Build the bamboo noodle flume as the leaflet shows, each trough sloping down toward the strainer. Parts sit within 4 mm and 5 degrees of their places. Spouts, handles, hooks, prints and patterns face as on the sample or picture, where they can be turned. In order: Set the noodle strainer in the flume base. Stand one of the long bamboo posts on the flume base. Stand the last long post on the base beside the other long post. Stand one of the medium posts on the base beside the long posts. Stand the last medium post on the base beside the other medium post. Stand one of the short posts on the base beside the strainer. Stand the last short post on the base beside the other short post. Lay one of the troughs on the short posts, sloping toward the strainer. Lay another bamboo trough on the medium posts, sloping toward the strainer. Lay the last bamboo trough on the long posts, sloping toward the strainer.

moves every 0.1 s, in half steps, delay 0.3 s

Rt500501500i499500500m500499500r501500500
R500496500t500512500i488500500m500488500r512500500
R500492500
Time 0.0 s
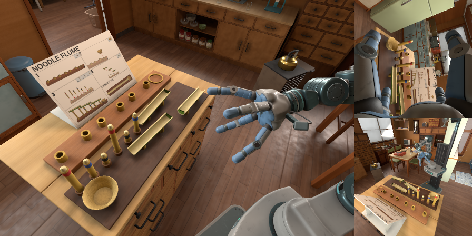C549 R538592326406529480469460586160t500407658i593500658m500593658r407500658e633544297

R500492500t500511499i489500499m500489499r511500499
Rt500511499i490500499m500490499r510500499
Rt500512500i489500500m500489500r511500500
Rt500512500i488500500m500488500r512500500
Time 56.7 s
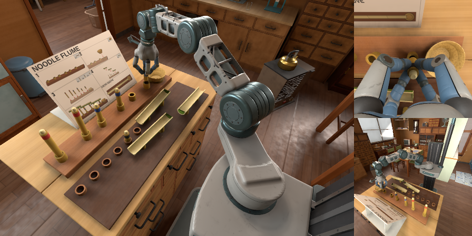C549 R471644453490599506597509524016t500483656i517500657m500517657r483500657e521567393

R502522499499500498500
R502526499
R502534499
R503538500500500500500t500516492i472500482r528500482
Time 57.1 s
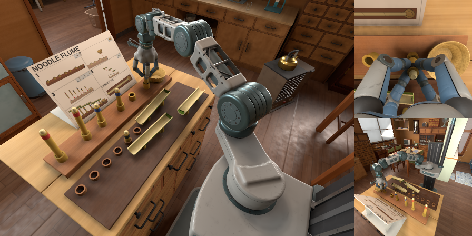C549 R471648453493600505597506524016t500483656i517500657m500517657r483500657e518570393

R503540500
R502536499
R502524499
Rt500517491i472500483
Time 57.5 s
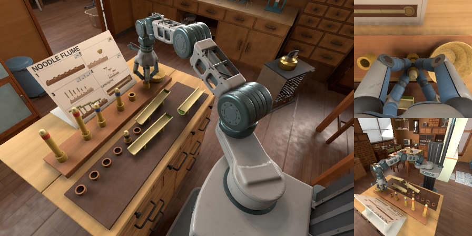C549 R471653453493600505597506524016t500483656i517500657m500517657r483500657e517572394

hold
hold
R500508500t500509496i485500493m500486493r515500493
R500500500t500500501i500500499m500501500r499500500
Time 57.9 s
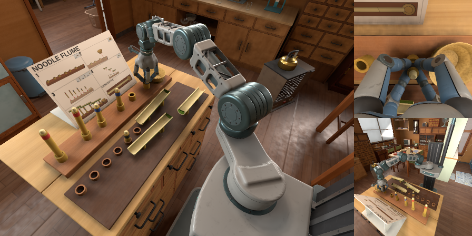C549 R471655453493600505597506524015t500483656i517500657m500517656r483500657e517573394

R502498499t500498500i502500500m500502500r498500500
Rt500496500i504500500m500504500r496500500
R500498500t500491500i509500500m500509500r490500500
R500492500t500490500i510500500m500510500r490500500
R500472500t500494500i507500500m500507500r493500500
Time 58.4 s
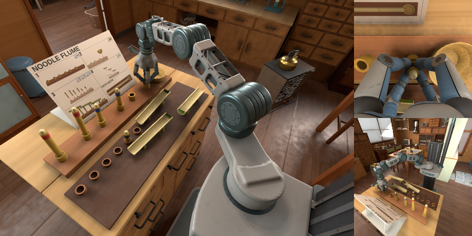C549 R471655453493600504597505524019t500481657i520500657m500519657r481500657e517573394

R499452496
R497442474e510464484
R494442448499500498500
R492452424
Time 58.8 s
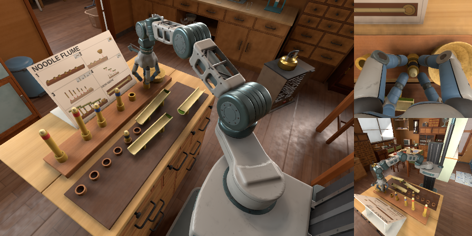C549 R471652453493600504597505524038t500471657i529500657m500528657r472500657e517571394

R486466405499500498500
R484476396
R487478396497500497500
R489482395
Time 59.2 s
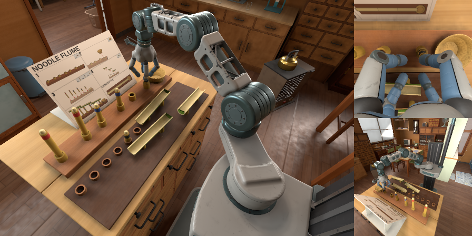C549 R470641443494600504597505524039t500471657i530500657m500529657r471500657e520560387

R486486395497500497500e511468450
R486492395
R487498396496500498500
R486504395
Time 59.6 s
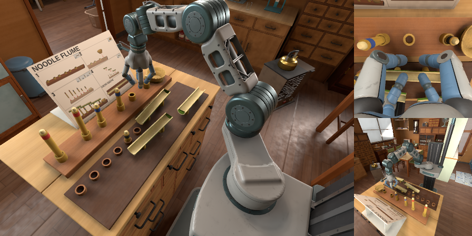C549 R467636420495600504597504524039t500471657i530500657m500529657r471500657e523548374

R485510393497500497500
R486516395
R486520395
R486522398497498497500
